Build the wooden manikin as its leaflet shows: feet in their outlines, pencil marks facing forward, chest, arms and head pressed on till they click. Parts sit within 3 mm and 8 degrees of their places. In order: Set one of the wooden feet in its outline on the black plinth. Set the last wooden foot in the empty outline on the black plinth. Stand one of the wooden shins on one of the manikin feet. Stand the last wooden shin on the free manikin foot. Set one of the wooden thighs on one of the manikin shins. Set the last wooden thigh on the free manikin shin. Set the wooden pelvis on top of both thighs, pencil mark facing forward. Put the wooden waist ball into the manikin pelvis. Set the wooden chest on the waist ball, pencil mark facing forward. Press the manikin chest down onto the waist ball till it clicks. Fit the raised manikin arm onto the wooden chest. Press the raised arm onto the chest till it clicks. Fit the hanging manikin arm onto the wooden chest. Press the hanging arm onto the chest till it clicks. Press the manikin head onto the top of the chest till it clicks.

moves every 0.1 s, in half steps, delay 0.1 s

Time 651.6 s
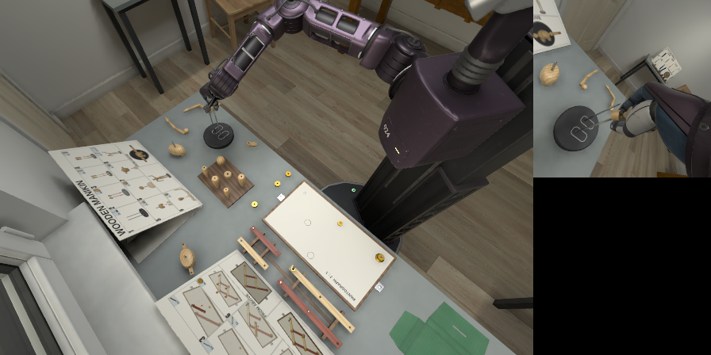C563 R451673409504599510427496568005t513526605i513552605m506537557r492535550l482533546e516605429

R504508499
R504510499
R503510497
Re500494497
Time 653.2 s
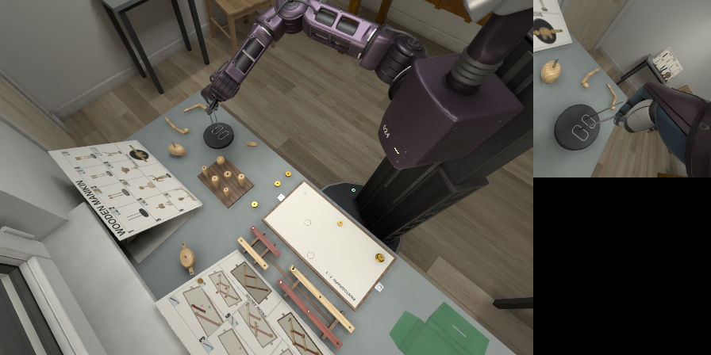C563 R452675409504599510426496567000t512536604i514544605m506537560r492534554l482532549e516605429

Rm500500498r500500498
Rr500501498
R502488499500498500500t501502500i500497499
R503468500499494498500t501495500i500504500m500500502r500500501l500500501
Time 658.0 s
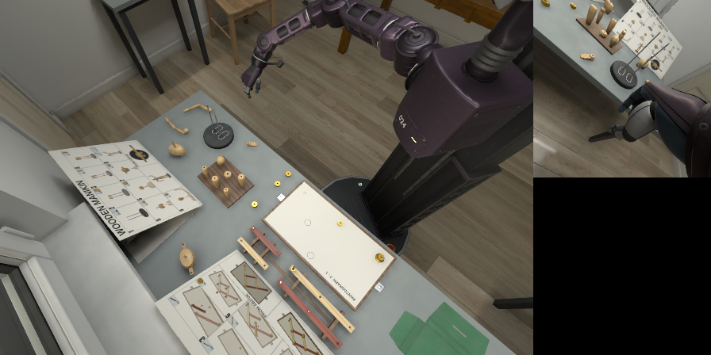C563 R483701452500600500428500430015t513519604i513559606m506537562r492534555l482533549e555624464

B491496502
B490496502
B490496503
B490496503
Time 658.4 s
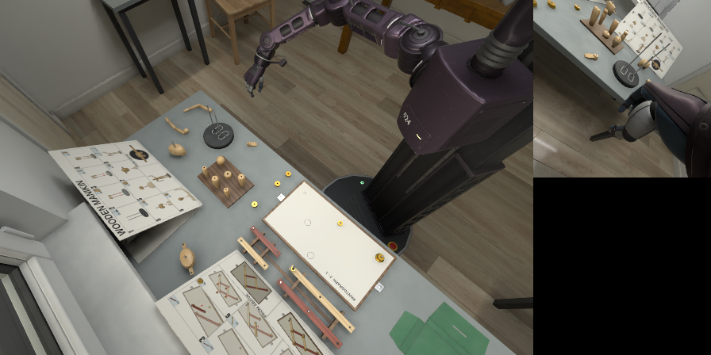C563 R486701453500600500429500430015t513519604i513559606m506537562r492534555l482533549e558624466

B490496503
B490496503
B490496503
B490496503
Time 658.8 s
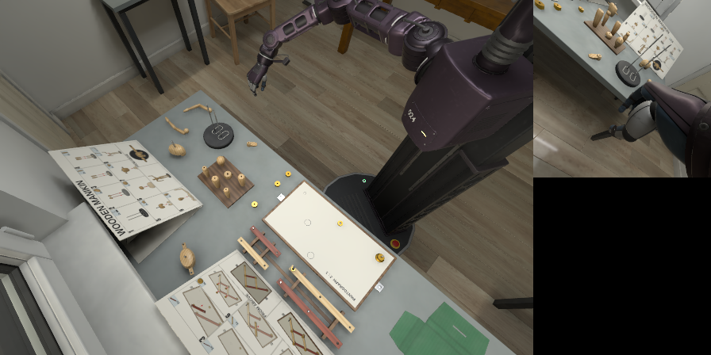C563 R489701455500600500429500429015t513519604i513559606m506537562r492534555l482533549e560624468

B490496503
B491496503
B491496503
B492497502
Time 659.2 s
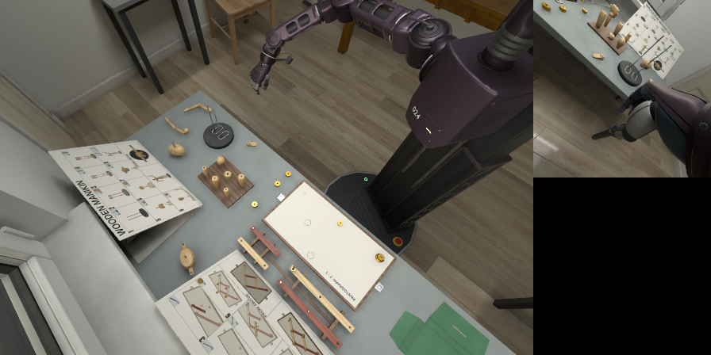C563 R492701456500600500430500429015t513519604i513559606m506537562r492534555l482533549e563624470

B492497502
B493497502
B494497502
B495498501
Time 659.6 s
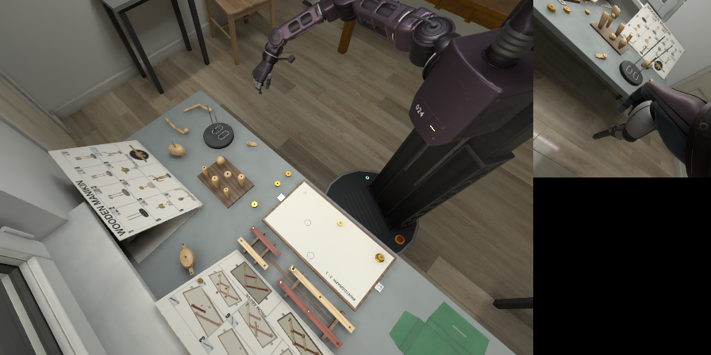C563 R494701458500600500430500428015t513519604i513559606m506537562r492534555l482533549e566624472

B496499501
B497499501
B498499501
B498499501
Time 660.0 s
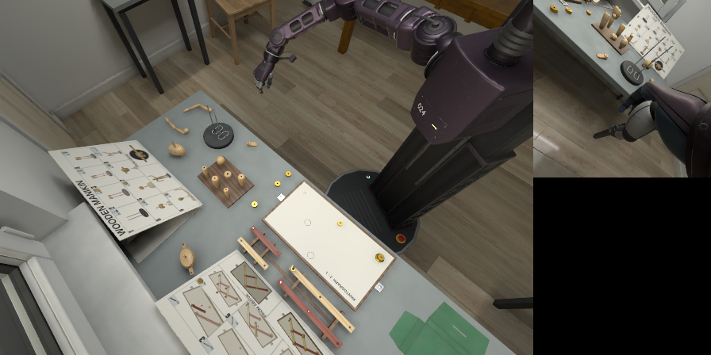C563 R495701458500600500431500428015t513519604i513559606m506537562r492534555l482533549e566624473

hold
hold
hold
B499500500
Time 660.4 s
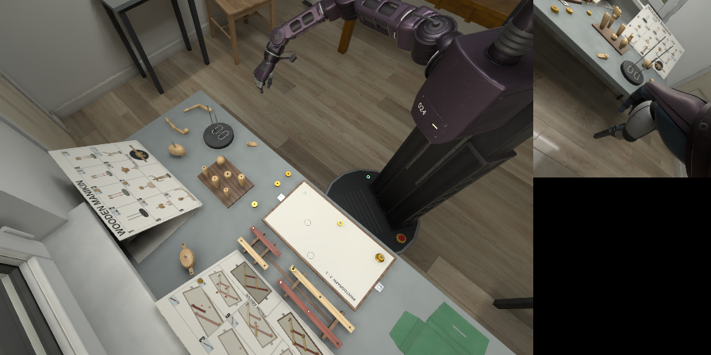C563 R495701458500600500431500428015t513519604i513559606m506537562r492534555l482533549e567624473

hold
B498499500
hold
B498499501
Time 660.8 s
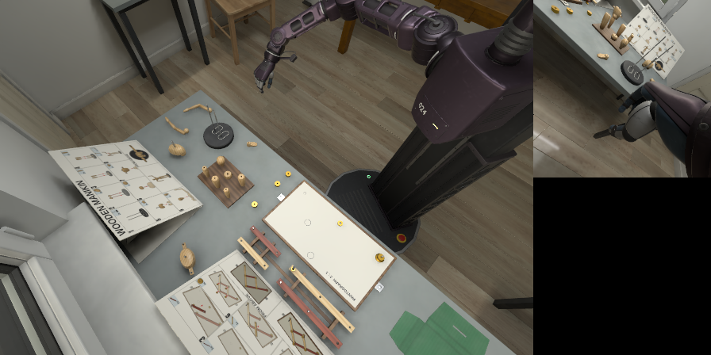C563 R496701458500600500431500428015t513519604i513559606m506537562r492534555l482533549e567624473

B497499501
B497499501
B497499501
B496498501
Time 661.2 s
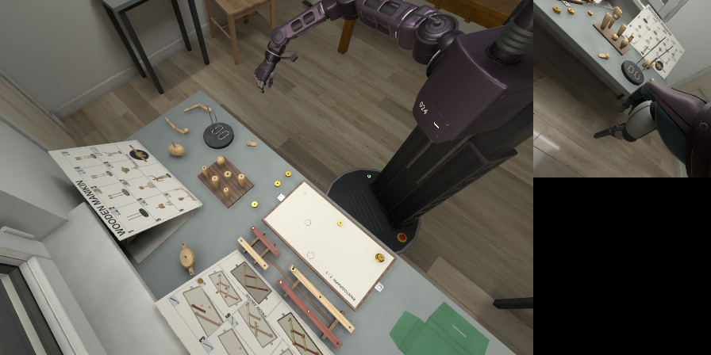C563 R497701459500600500431500428015t513519604i513559606m506537562r492534555l482533549e568624474

B496498501
B496498501
B496498501
B495498502
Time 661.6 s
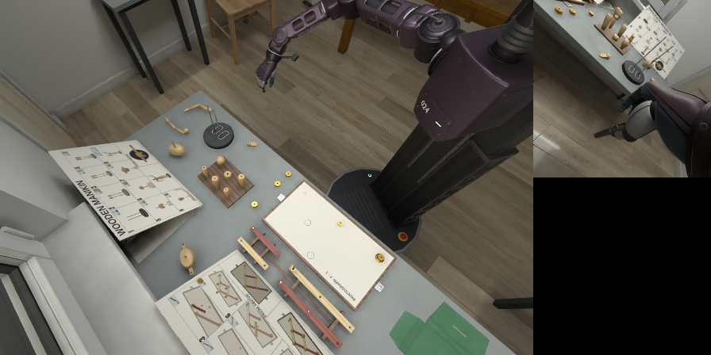C563 R498701460500600500431500427015t513519604i513559606m506537562r492534555l482533549e569624475

B495499502
B495499501
B495498501
B495498501
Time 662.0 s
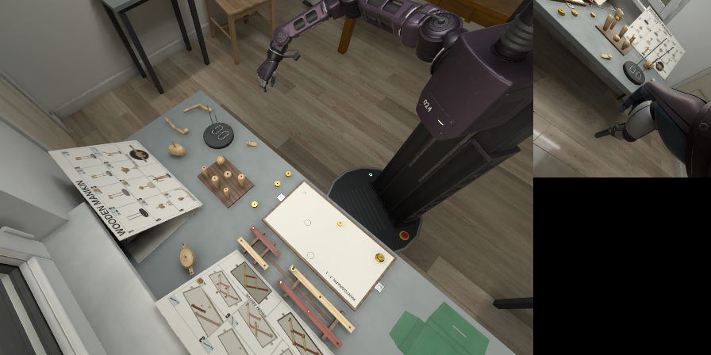C563 R499701460500600500432500427015t513519604i513559606m506537562r492534555l482533549e570624475

B494498501
B493498500
B492498500
B492499501
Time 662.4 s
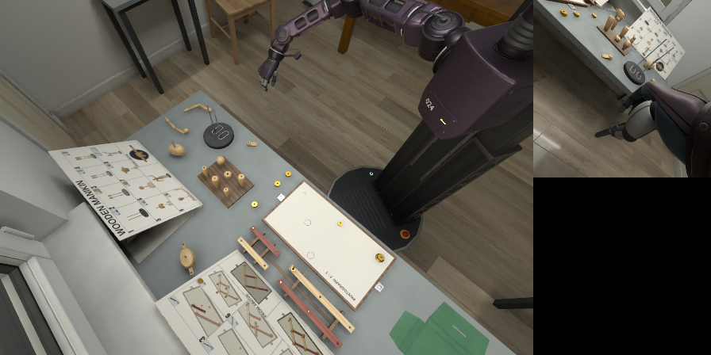C563 R501700461500600500432500427015t513519604i513559606m506537562r492534555l482533549e571624477

B492499501
B492500501
B493500501
B493501502
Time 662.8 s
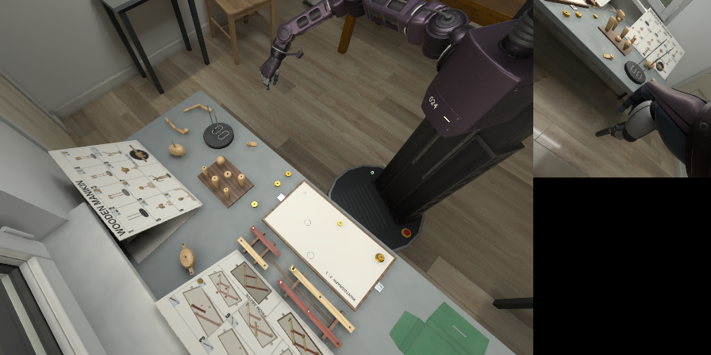C563 R502700462500600500432500427015t513519604i513559606m506537562r492534555l482533549e571624478

B493500503
B495499503
B496499502
B497499502
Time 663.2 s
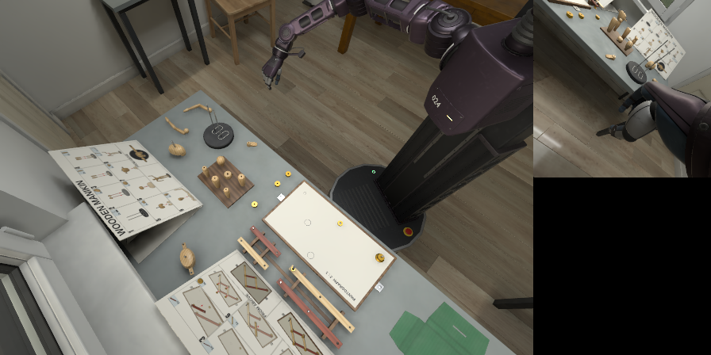C563 R504700463500600500432500426015t513519604i513559606m506537562r492534555l482533549e574624479

B497499502
B496499502
B496499502
B496500503
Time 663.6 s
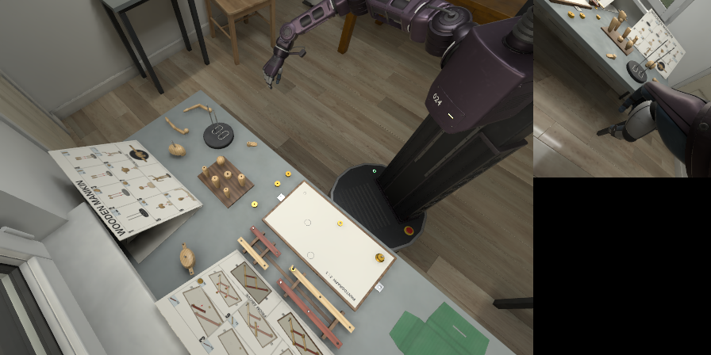C563 R505700464500600500433500426015t513519604i513559606m506537562r492534555l482533549e575624480

B497500503
B497500502
B497500502
hold
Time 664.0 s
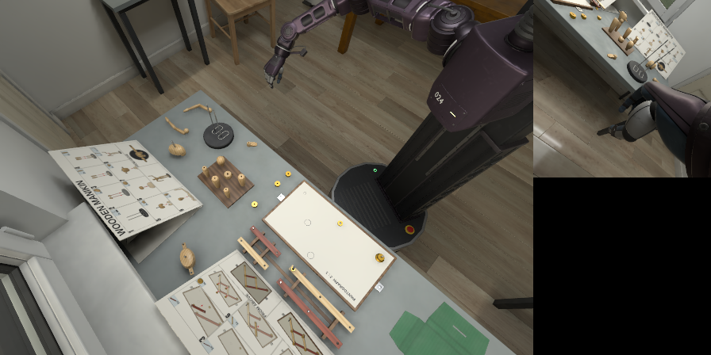C563 R506701465500600500433500426015t513519604i513559606m506537562r492534555l482533549e575624481

B498501502
hold
B498501502
hold
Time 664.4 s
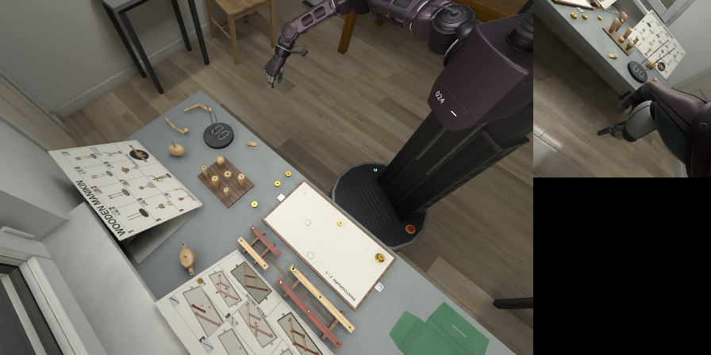C563 R507700465500600500433500426015t513519604i513559606m506537562r492534555l482533549e576624481

hold
hold
B497500502
B486495505
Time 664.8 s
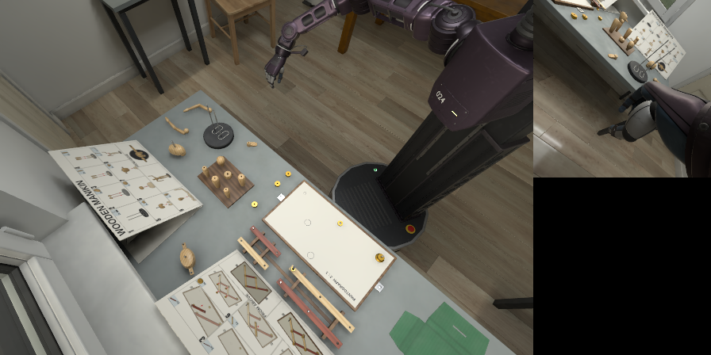C563 R507701465500600500433500426015t513519604i513559606m506537562r492534555l482533549e576625481

B472489509
B461485512
B459482511
B465482508
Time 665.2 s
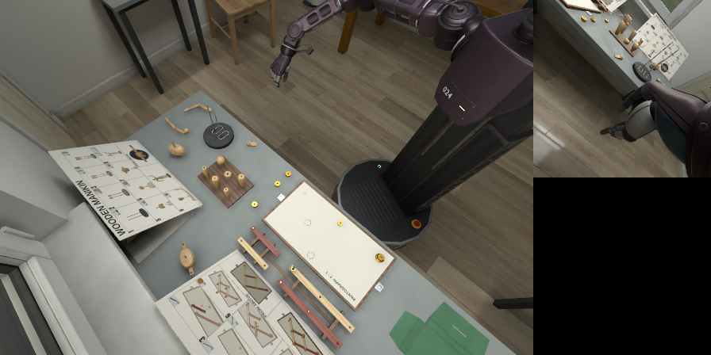C563 R516701469500600500436500423015t513519604i513559606m506537562r492534555l482533549e586624488

B479487504
hold
hold
hold
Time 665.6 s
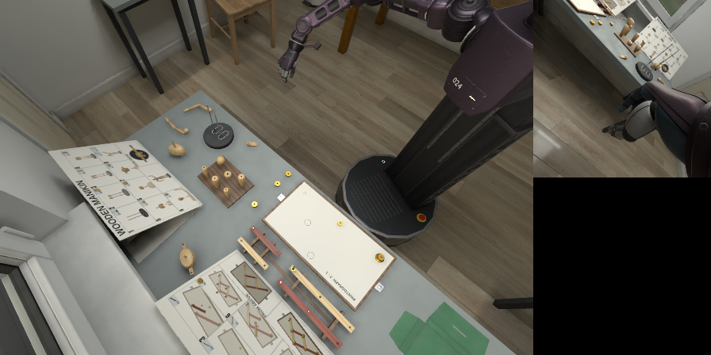C563 R520701473500600500436500423015t513519604i513559606m506537562r492534555l482533549e590624492

hold
hold
hold
hold
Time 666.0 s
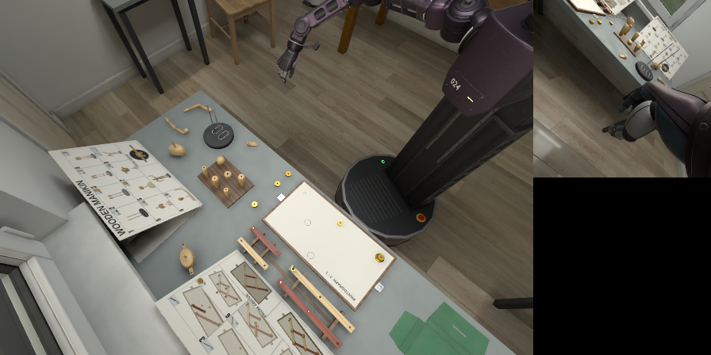C563 R519701473500600500436500423015t513519604i513559606m506537562r492534555l482533549e589624493

hold
B497499500
B488497500
B476495500
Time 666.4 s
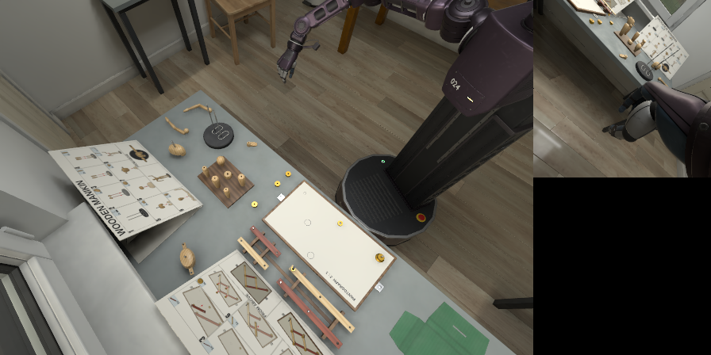C563 R520701473501600500436500423015t513519604i513559606m506537562r492534555l482533549e591624494

B463492500
B453489500
B444487500
B439487500
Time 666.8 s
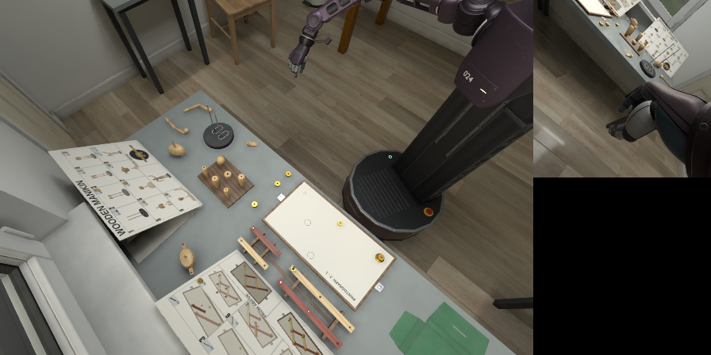C563 R537701484500600500436500423015t513519604i513559606m506537562r492534555l482533549e607624504

B436486501
B438486501
B441486500
B447488500
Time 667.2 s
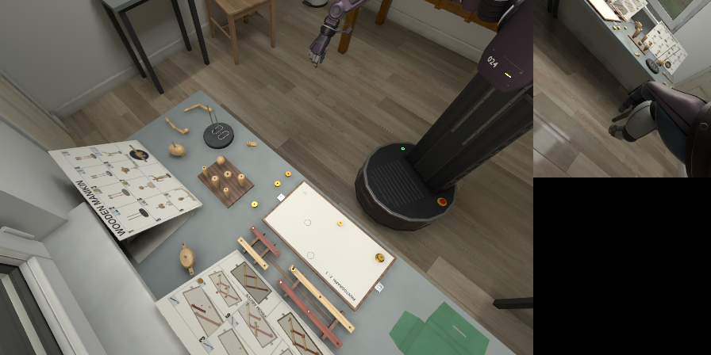C563 R557701497500600500436500423015t513519604i513559606m506537562r492534555l482533549e624624515

B457490500
B468493500
B480496500
hold
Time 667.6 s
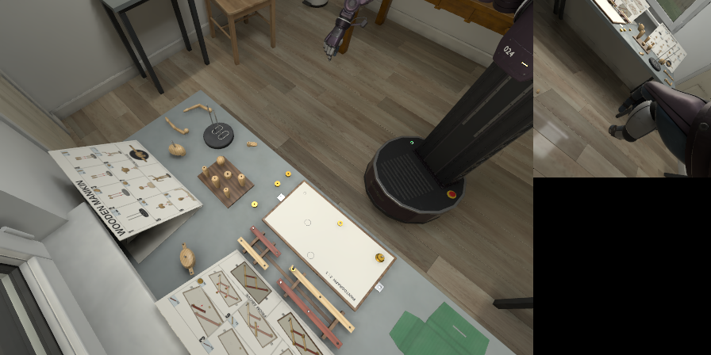C563 R572701507500600500436500423015t513519604i513559606m506537562r492534555l482533549e640624526

hold
hold
hold
hold
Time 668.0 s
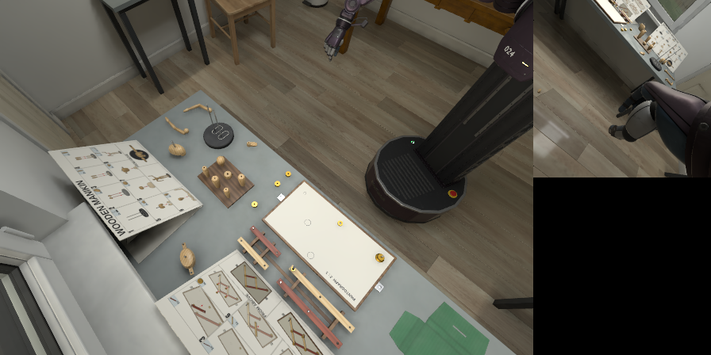C563 R572701507500600500436500423015t513519604i513559606m506537562r492534555l482533549e642624527

hold
hold
hold
R503502475500508497500
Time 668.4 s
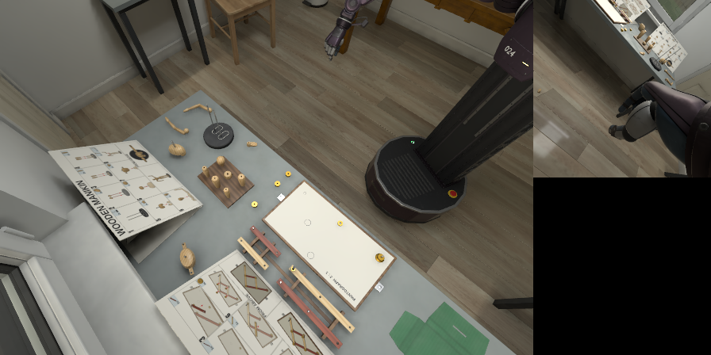C563 R572701507500600500436500423015t513519604i513559606m506537562r492534555l482533549e642624527

R505506447501514494500
R507510417500522490500
R506514400501528489500
R506516387501532486500
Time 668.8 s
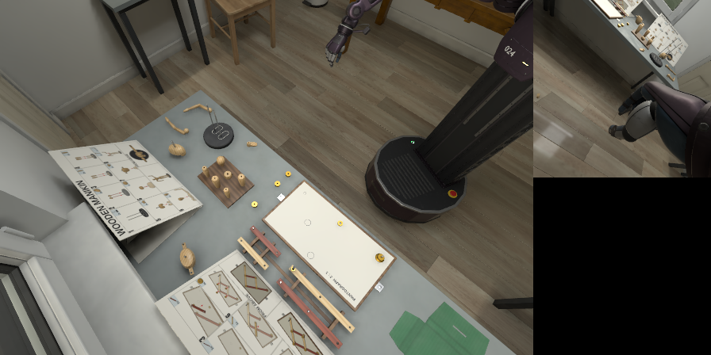C563 R573703496505600500428503430015t513519604i513559606m506537562r492534555l482533549e641623526

R508516380500534487500e450478458
R508516380500536487500e445482449
R509516379499536486500e445498442
R509518382500536484500e451516440
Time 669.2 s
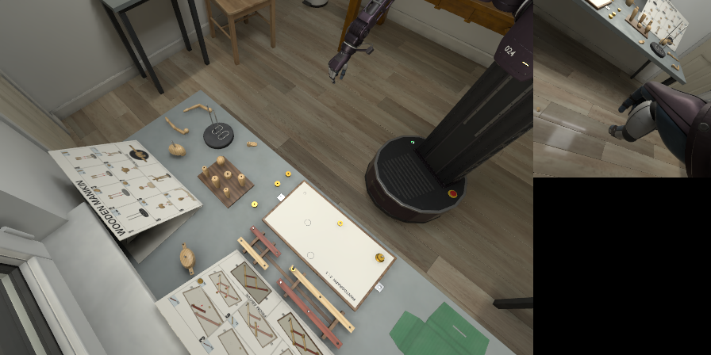C563 R574707473514599498415511448015t513519604i513559606m506537562r492534555l482533549e632620519

R509518382501536486500e454524434
R509518382498536488500e456526430
R509518382495536491500
R510518386492536496500
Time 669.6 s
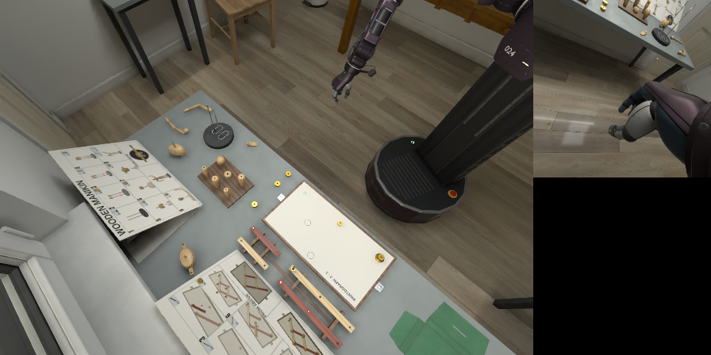C563 R576710449522597493407519469015t513519604i513559606m506537562r492534555l482533549e622624505

R512518385487538503500
R513520383484538508500
R513522386484538508500
R513524389482536510500e495552427
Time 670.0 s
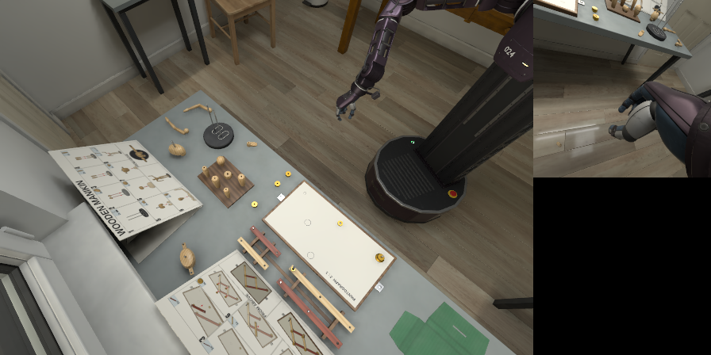C563 R578714426518596480402516492015t513519604i513559606m506537562r492534555l482533549e617633492

R513524396482534512500
R513520405480532516500
R513520417480530519500
R510516430481526521500
